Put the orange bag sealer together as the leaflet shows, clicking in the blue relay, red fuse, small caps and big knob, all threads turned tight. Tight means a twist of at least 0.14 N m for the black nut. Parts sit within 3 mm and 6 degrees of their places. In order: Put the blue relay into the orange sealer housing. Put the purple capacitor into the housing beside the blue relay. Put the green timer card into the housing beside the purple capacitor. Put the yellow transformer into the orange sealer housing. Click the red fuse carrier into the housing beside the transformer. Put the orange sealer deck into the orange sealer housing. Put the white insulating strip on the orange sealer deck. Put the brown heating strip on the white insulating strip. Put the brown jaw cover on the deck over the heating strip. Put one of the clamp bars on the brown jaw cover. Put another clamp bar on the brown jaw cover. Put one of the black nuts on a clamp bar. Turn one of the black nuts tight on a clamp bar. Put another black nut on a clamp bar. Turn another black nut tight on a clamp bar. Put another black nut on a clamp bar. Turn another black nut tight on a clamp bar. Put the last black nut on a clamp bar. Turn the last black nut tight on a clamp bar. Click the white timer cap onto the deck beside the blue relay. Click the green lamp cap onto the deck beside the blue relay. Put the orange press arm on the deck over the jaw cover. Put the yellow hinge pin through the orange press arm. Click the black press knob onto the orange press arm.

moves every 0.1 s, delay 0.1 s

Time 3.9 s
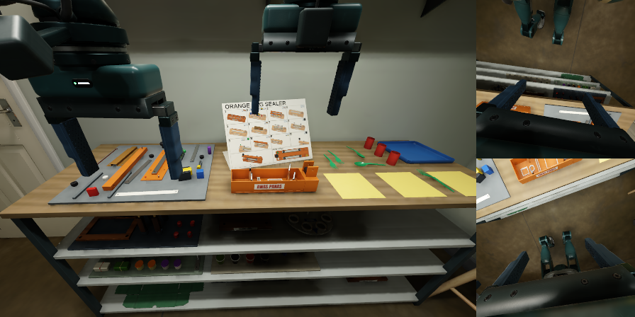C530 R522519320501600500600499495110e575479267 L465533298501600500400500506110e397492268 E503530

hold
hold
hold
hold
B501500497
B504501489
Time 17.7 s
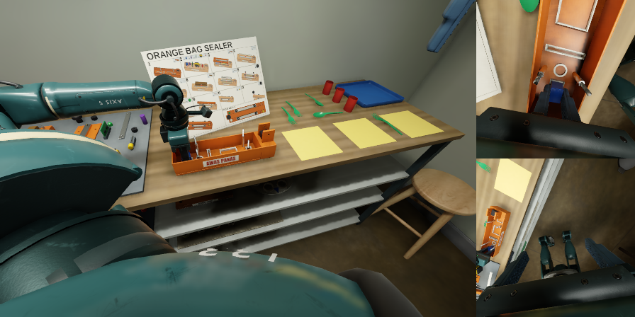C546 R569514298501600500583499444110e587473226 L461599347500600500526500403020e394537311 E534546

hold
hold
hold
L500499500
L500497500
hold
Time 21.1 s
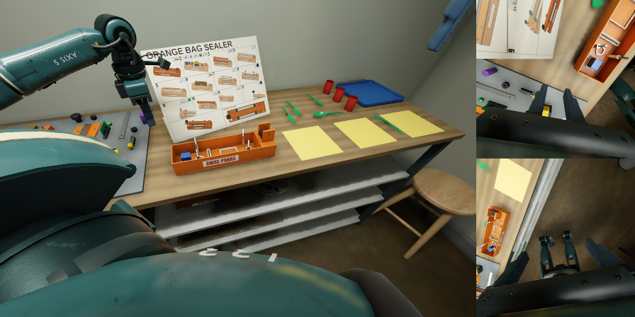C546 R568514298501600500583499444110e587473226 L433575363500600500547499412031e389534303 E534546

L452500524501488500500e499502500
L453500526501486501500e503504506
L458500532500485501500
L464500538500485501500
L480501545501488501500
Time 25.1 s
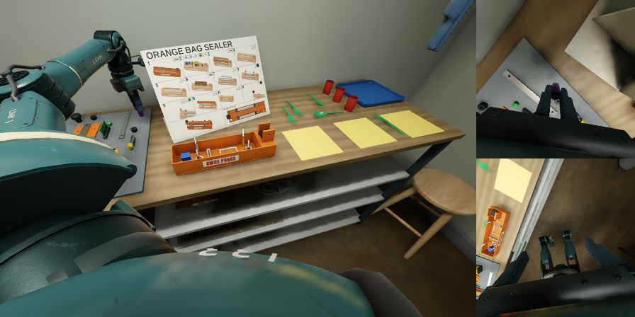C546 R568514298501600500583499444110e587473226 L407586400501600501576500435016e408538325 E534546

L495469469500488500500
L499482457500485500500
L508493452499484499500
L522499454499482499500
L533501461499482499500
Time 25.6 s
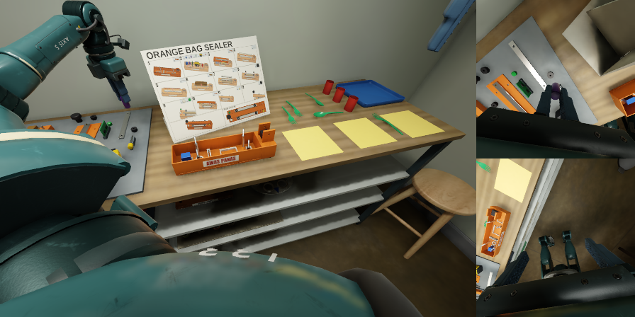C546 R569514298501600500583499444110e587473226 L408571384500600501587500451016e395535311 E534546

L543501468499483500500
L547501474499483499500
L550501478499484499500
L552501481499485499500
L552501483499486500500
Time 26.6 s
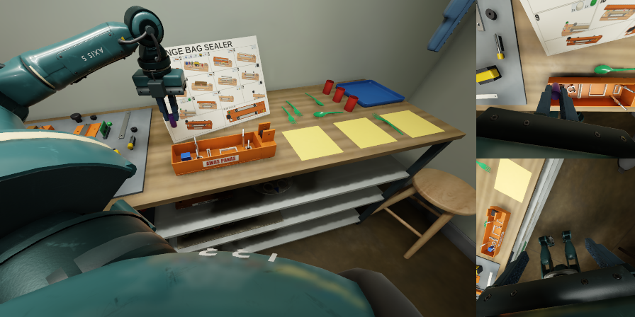C546 R568514298501600500583499444110e587473226 L456571358500600501600500507016e397536314 E534546

L530509479499487500500
Re500500499 L518511484499491500500e504499504
L507508491500495499500
L502502497
hold
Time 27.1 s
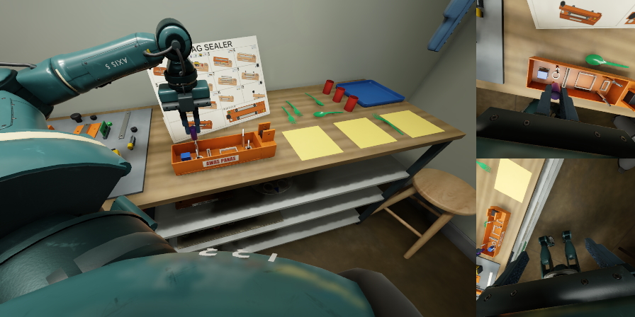C546 R569514298501600500583499444110e587472226 L470575349500600500597500526016e402536319 E534546

hold
L501512500
L501524500
L501533500
L500534500
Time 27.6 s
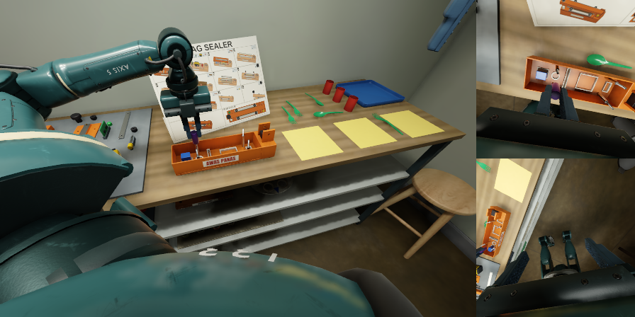C546 R568514298501600500583499444110e587472226 L470580349501600500597499526016e401537319 E534546

L500530499
L500522500
L500512500
hold
hold
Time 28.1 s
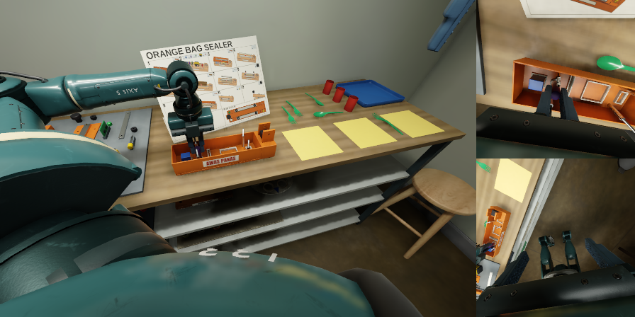C546 R568514298501600500583499444110e587472226 L470594349501600500597499526016e401539318 E534546

hold
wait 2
L499501500
L499503500
L500504500
L500505501
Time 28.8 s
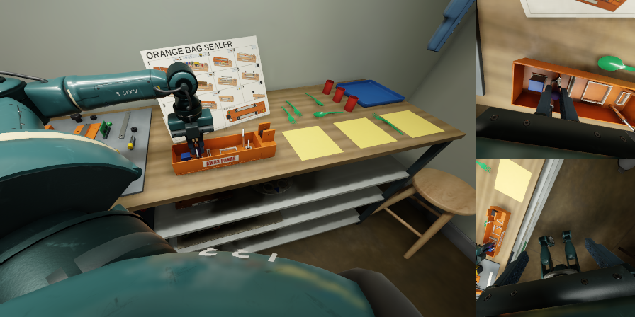C546 R568514298501600500583499444110e587472226 L470594349501600500597499526016e401539318 E534546

L500506500
L500506500
L500506500
L500506500
L500505500
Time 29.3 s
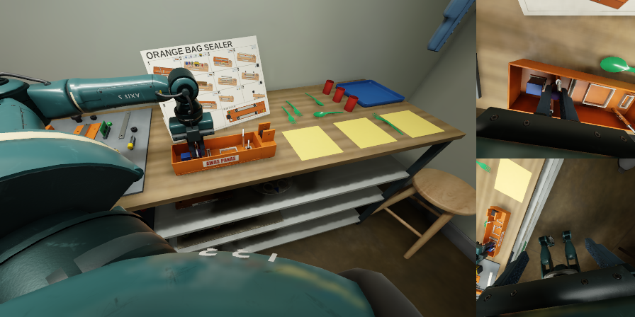C546 R569514298501600500583499444110e587472226 L470597349501600500597499526016e401539318 E534546

L500500500
hold
hold
hold
hold
hold
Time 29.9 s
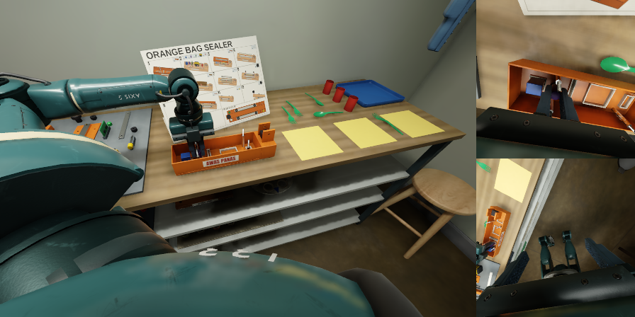C546 R569514298501600500583499444110e587473226 L470597349501600500597499526016e401539318 E534546

L500500500499500500510
L500500500499500500508
hold
hold
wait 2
L500484500
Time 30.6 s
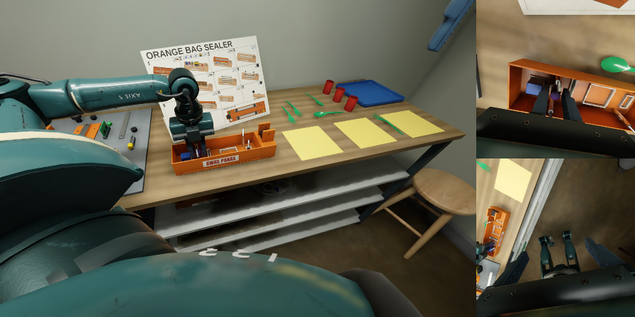C546 R568514298501600500583499444110e587472226 L470597349501600499597500526024e401539318 E534546

L499467500
L493457503
L483458507
L468471513
L455486517
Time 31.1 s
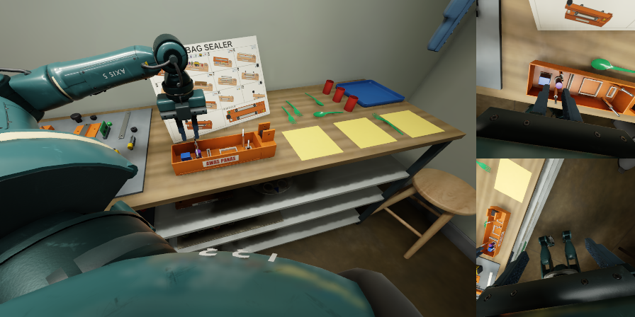C546 R568514298501600500583499444110e587472226 L465580351501600500597499526024e399537317 E534546

L448496518500501501500
L447499519500501501493
L447500520
L447500520
L447500520
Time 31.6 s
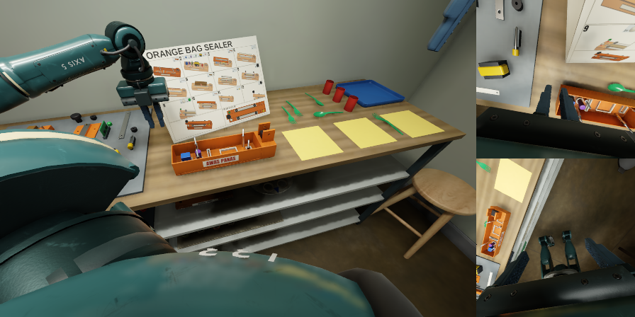C546 R568514298501600500583499444110e587472226 L438578361501600499597500525017e390534305 E534546

L448500519e494499490
L448500519e496502493
L448500520
L448500520501501501500
L448500520
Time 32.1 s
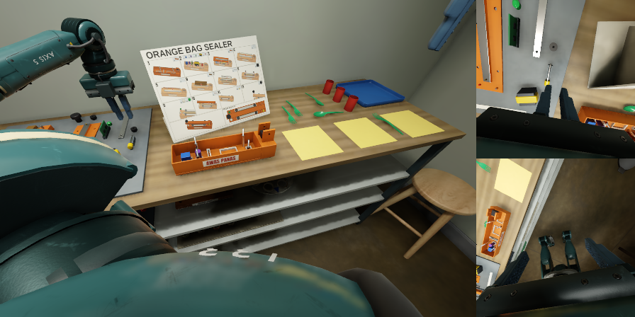C546 R569513298501600500583499444110e587472226 L410577371501600499597500525017e388533300 E534546

L448500520
L448502520
L450507519
L456512517
L472519511
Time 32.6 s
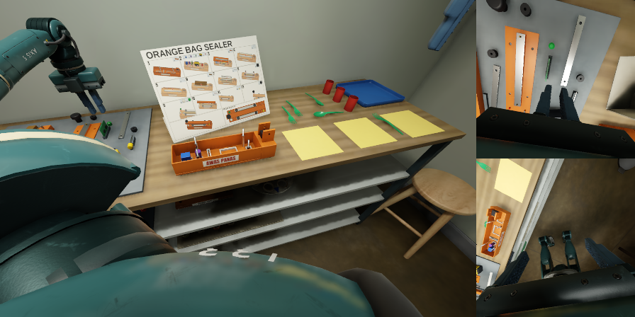C546 R568513298501600500583499444110e587472226 L383579381501600500597499524017e391534306 E534546

L489522505
L498515502
hold
hold
hold
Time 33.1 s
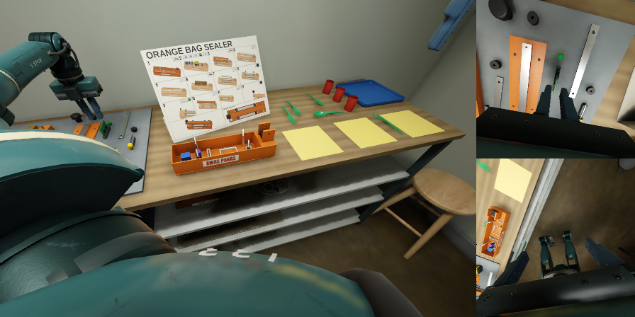C546 R569513298501600500583499444110e587472226 L378586383500600500597500524017e393535309 E534546

L501513500500499500500
L501525500500498500500
L500526500
L500519500
L500510500
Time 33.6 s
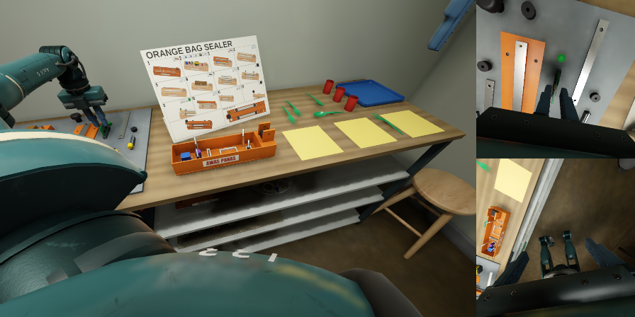C546 R568513298501600500583499444110e587472226 L378595383500600500597500526017e393535309 E534546

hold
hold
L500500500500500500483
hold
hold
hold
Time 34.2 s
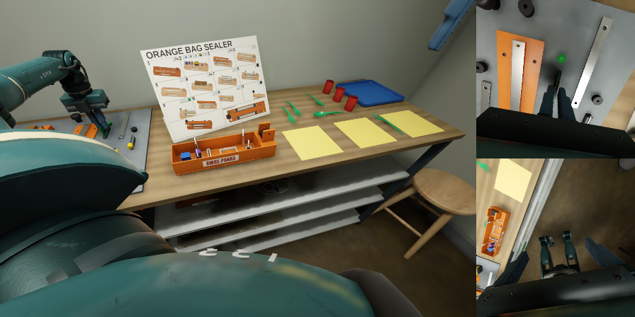C546 R568513298501600500583499444110e587472226 L378596383500600500597500526005e393536309 E534546

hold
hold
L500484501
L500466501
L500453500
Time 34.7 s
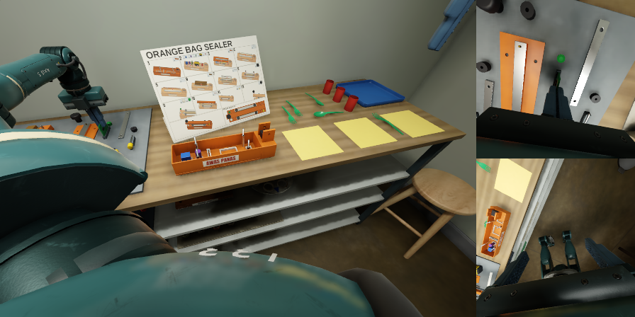C546 R569513298501600500583499444110e587472226 L378592383500600500597500526002e393536309 E534546

L503451499
L517458495
L533470490
L544483485
L550494483e490499486
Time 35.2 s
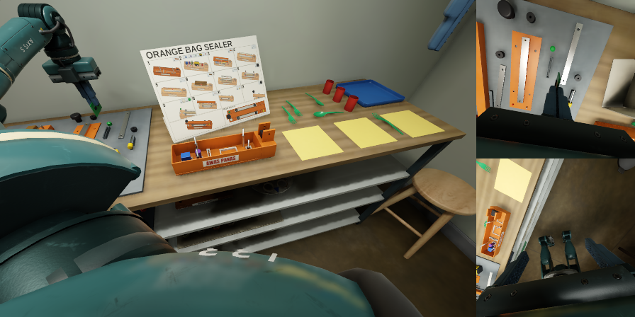C546 R568513298501600500583499444110e587472226 L387571380499600500597500526001e392534308 E534546

L553500482e492501490
L554501482
L554501482
L553501482
L554501483
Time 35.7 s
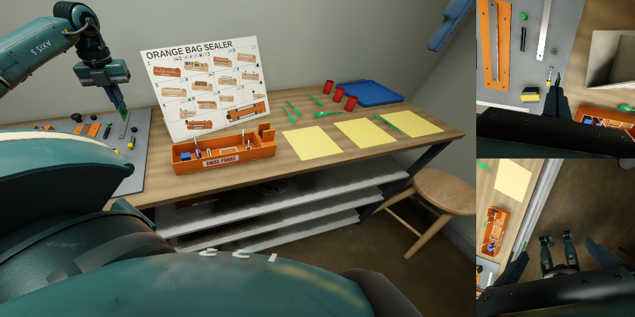C546 R568514298501600500583499444110e587472226 L414571371499600500597501526001e389534302 E534546

L554501483
L554501483
L554501483
L553501483499500499500
L552500483
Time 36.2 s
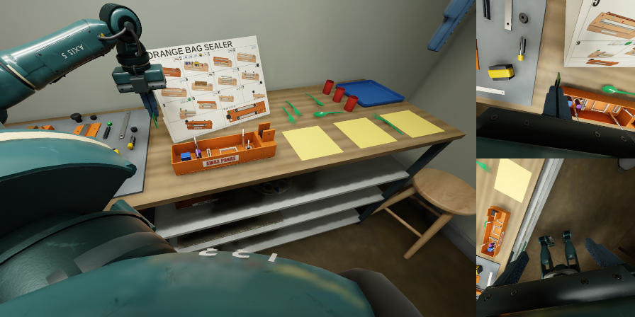C546 R569514298501600500583499444110e587472226 L442571363499600500597501526001e392534308 E534546

L552500482
L552501483
L550502484500500499500e523503525
L547504485e524502523
L536508488e518501518
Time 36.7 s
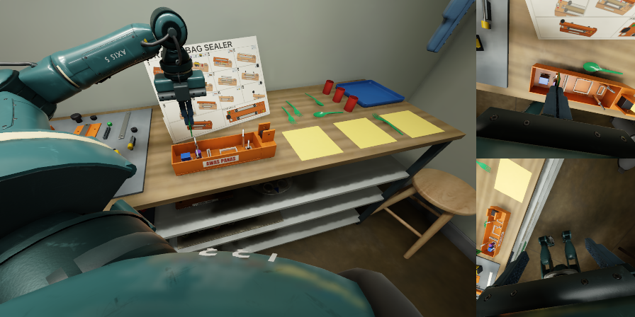C546 R568514298501600500583499444110e587472226 L467571355500600499597500526001e403537320 E534546

L524511493
L511507497
hold
hold
hold
L500512499
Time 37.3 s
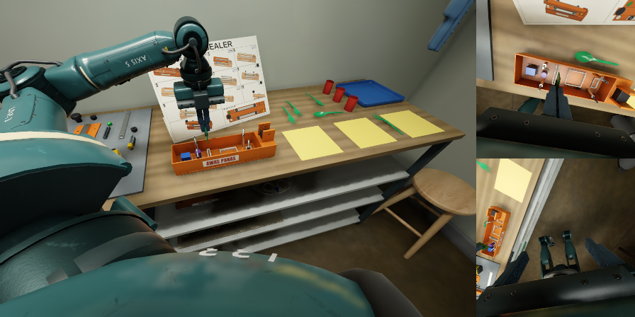C546 R568514298501600500583499444110e587472226 L478575351501600499597500526001e409537326 E534546

L500524498
L500532499
L500533500
L500528500
L500521499
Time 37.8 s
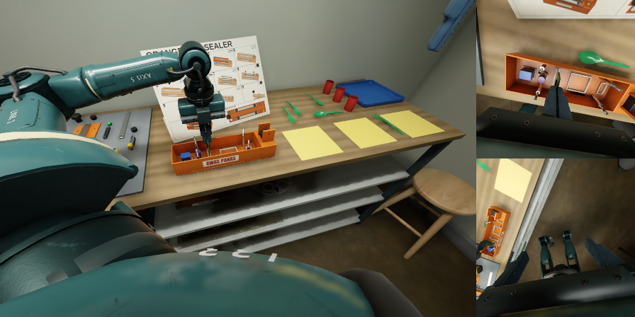C546 R568514298501600500583499444110e587472226 L478586351500600499597500526001e408540324 E534546

L500511500
hold
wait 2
L500500500
L500502500
L500504500
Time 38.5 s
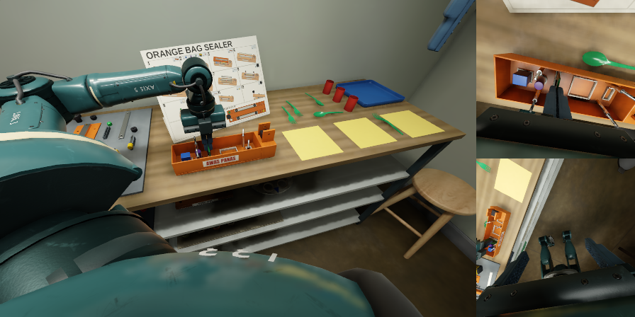C546 R569514298501600500583499444110e587472226 L478592351501600499597500526001e407541324 E534546

L500505500
L500506500
L500506500
L500506500
L500505500
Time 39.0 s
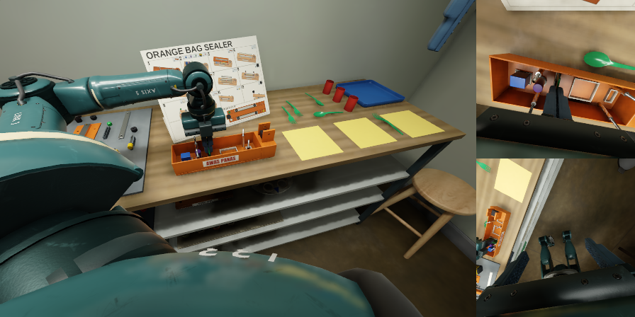C546 R569514298501600500583499444110e587472226 L478595351500600499596500526001e407541324 E534546

L500505500
L500505500
L500500500
hold
hold
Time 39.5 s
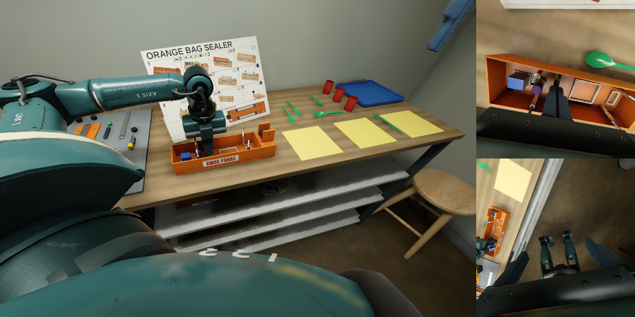C546 R568514298501600500583499444110e587473226 L478596351500600500596500526001e407542324 E534546

hold
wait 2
L500500500500500500510
L500500500500501500508
hold
hold
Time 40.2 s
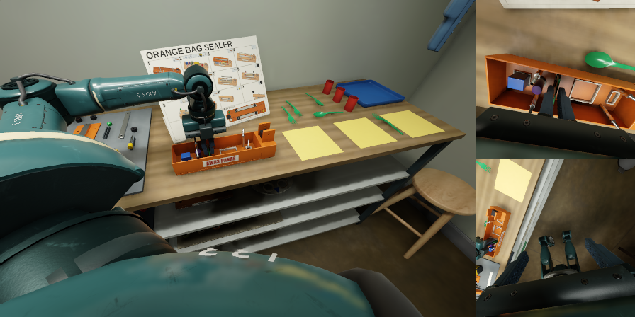C546 R569514298501600500583499444110e587472226 L478596351501600499597500526010e407542324 E534546

hold
hold
L500484500
L499468500
L496460499501504500500
L489463499500508500500
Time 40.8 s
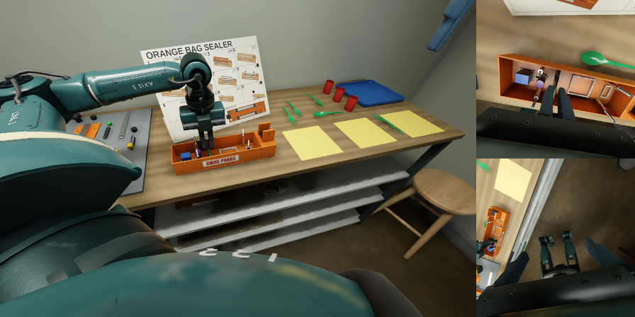C546 R568514298501600500583499444110e587472226 L478588351501600500597499525009e407540324 E534546

L478474499500513500500
L467486498500517500540
L461494497500519500540
L460498497499519501540
L461500497499518501540
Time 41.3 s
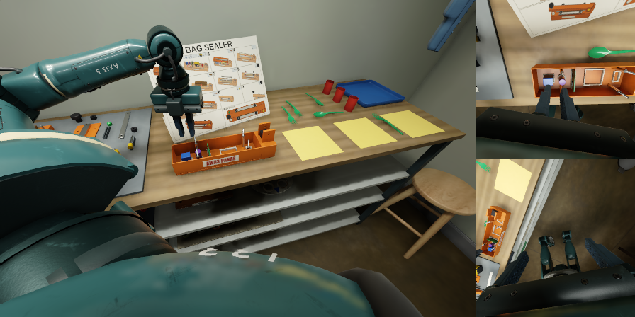C546 R568514298501600500583499444110e587472226 L463578350501600500600499497023e398536316 E534546

L461500497500518500500
L460500497500519500500
L461500497500519500500
L461500497500519501500e485495470
L460500497500518501500e486497469
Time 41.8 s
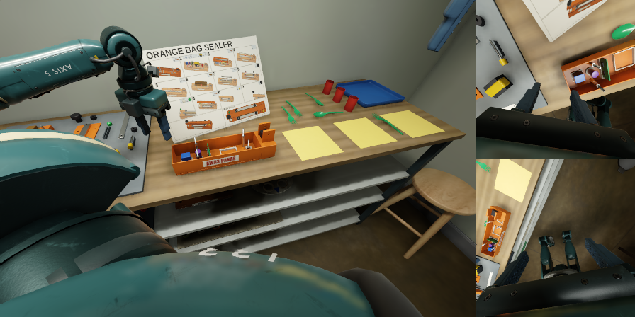C546 R569514298501600500583499444110e587472226 L442578348501600500593499464058e387532299 E534546

L460500497500518500500e489497471
L460500497500519500500e491498473
L461500498500519500500e493496475
L461500498500519501500e494498477
L460501497500519501500
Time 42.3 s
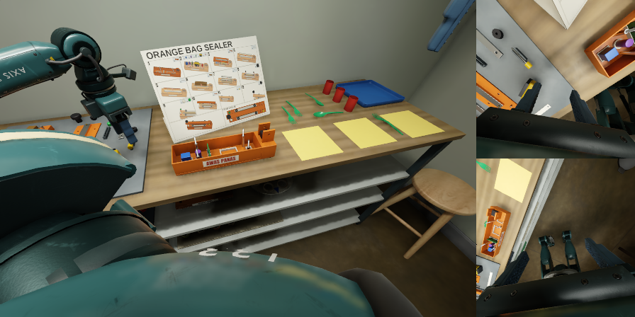C546 R569514298501600500583499444110e587472226 L421578347500600500576500435058e382530284 E534546

L461503497500518500500
L463509497500518500500
L469515498500518500500
L481521499500512500500
L493523499500505500500
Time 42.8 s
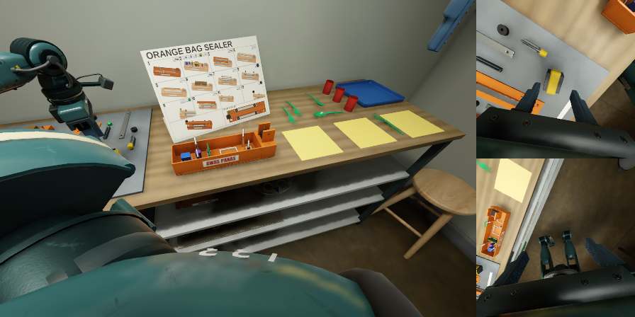C546 R569514298501600500583499444110e587472226 L402583345501600500552500414058e380530274 E534546

L499515500
L500505500
hold
hold
L500512500500499500500
L499524500500498500500e500504502
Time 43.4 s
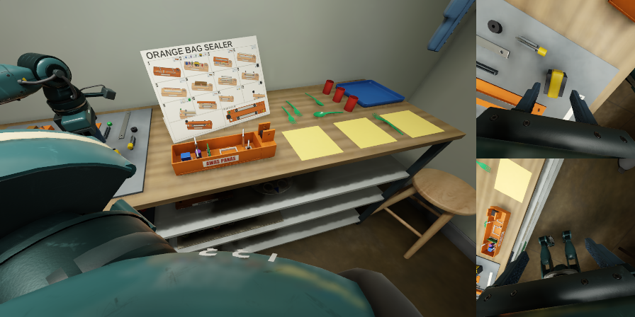C546 R569514298501600500583499444110e587472226 L402588345500600500550500413058e380530273 E534546

L499525500
L499518500
L500510500
hold
hold
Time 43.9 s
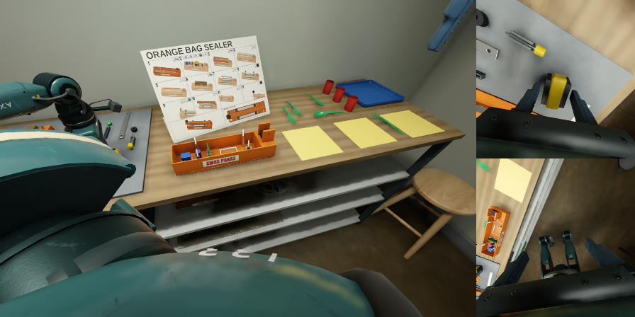C546 R569514298501600500583499444110e587472226 L401598345500600500551500414058e380530274 E534546

L500500500500500500460
L500500500500500500460
L500500500500500500460
L500500500500500500460
L500500500500500500490
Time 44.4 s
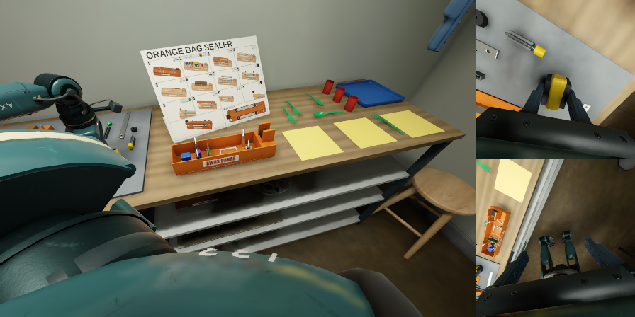C546 R568514298501600500583499444110e587472226 L401598345500600500551500414043e380530274 E534546

L500500500500500500490
L500500500500500500490
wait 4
L500483500
L502467500
L514457502501502500500e500500501
L528457503500503500500e501503511
L541466505500504500500
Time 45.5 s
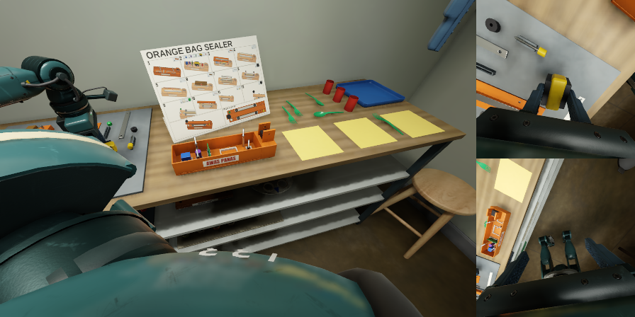C546 R569514298501600500583499444110e587472226 L403587345500600500551500414043e380530273 E534546

L549476506500505500500
L554483506500505500500
L555486506500504500500
L556489506500504500500
L556492505500505500500
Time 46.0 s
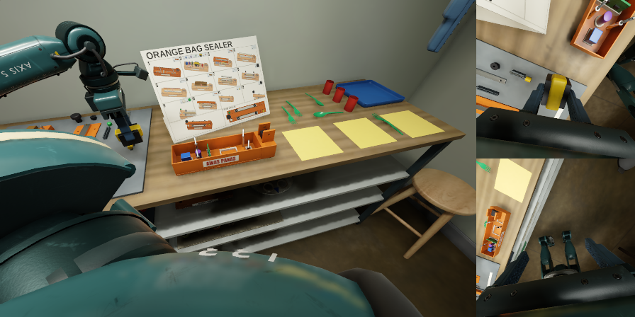C546 R569514298501600500583499444110e587472226 L428575348500600500544500410043e383531289 E534546

L556495505500505500500
L556497506500505499500
L555497506500504499500
L555497506500504499500
L555497506500505500500
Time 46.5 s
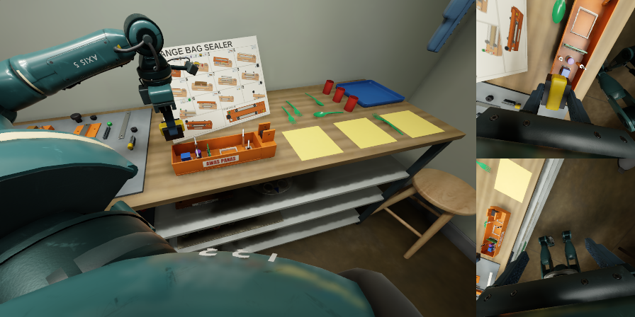C546 R568514298501600500583499444110e587472226 L458573351500600499536499407043e396535312 E534546

L556497506500505500500e542506538
L555498506501504500500e544503534
L551500505501504499500
L539505504500504499500
L526508503
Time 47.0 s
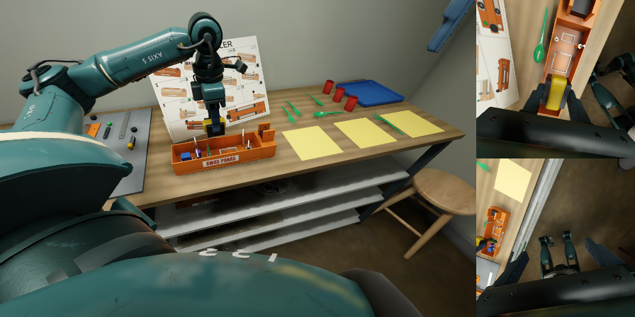C546 R569514298501600500583499444110e587472226 L487573354500600499528499404043e418538331 E534546

L513506501500501500500
hold
hold
hold
hold
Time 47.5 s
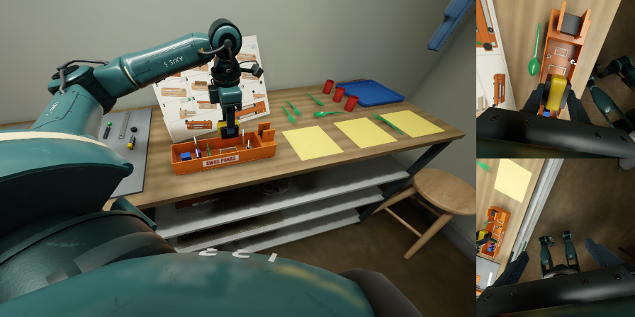C546 R568514298501600500583499444110e587472226 L494576355500600499526499403043e424540334 E534546

L500510499
L500523499
L500532499
L500533499
L500527499
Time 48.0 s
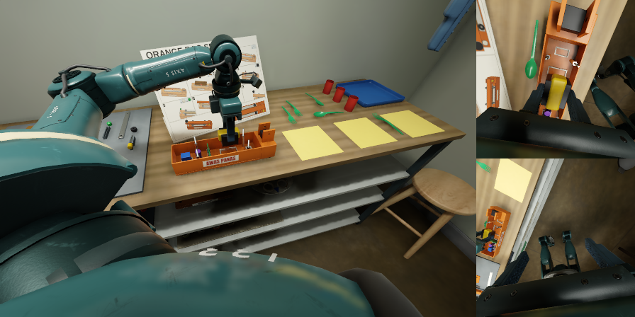C546 R568514298501600500583499444110e587472226 L494585355500600499526499403043e423542334 E534546

L500519499
L500509500
hold
L500498500
hold
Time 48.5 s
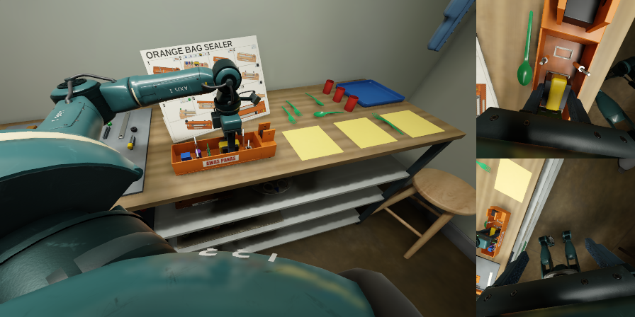C546 R569514298501600500583499444110e587472226 L494594355500600499526499403043e422545333 E534546

hold
L499499499
L499501499
L500503500
L500504500
L500504500500501500500
L500503500
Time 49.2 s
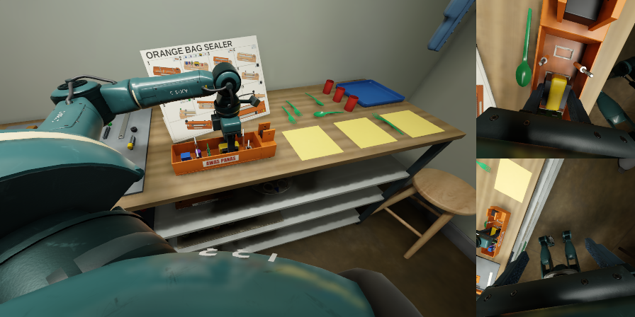C546 R569514298501600500583499444110e587472226 L494597355500600499526499403043e422546333 E534546

L500503500
L500503499
L500503499
L500498500
hold
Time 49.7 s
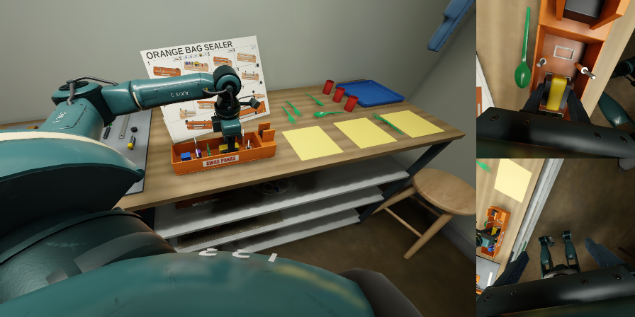C546 R568514298501600500583499444110e587472226 L494598355500600500525500403043e422547333 E534546

hold
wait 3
L500500499500500500510
L500500499500500500507
hold
hold
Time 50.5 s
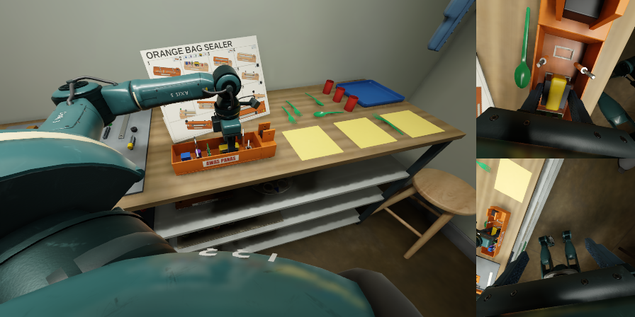C546 R568514298501600500583499444110e587472226 L494598355500600500525499403051e422547333 E534546

hold
hold
L500485500
L500468500
L499454500
L494452498500499501500
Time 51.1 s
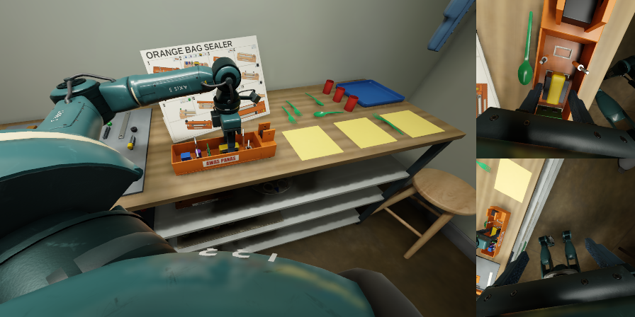C546 R568514298501600500583499444110e587472226 L494591355500600499525499403050e422545333 E534546

L478462493
L460478487500499500500
L450491483500499500500
L448497482500499500475
L448500482499498500500
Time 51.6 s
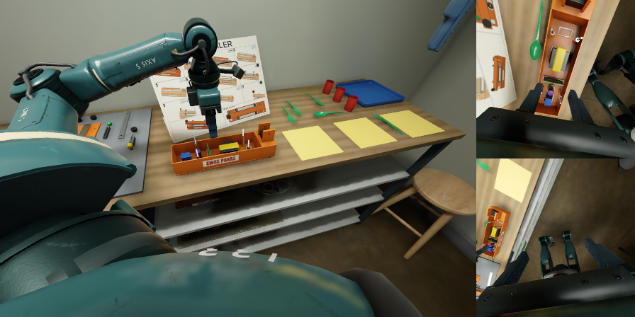C546 R569514298501600500583499444110e587472226 L480575350500600500527500404050e410539326 E534546

L448500482
L447500482499499501500
L448500482500499501500
L448500482e471489445
L448500482500498500500e477493444
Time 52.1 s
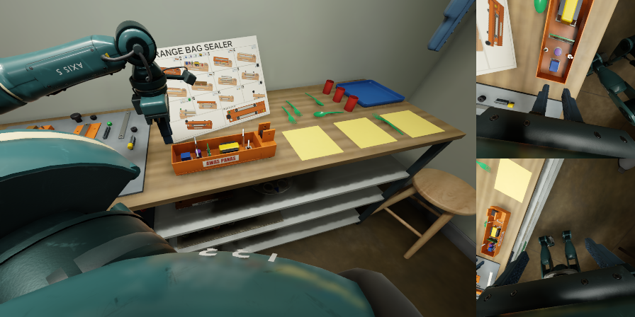C546 R569514298501600500583499444110e587472226 L452575341500600500529500404025e389532302 E534546

L448500483
L448500483499498500500
L448500482
L448499483e495499449
L448499483500499501500e499501454
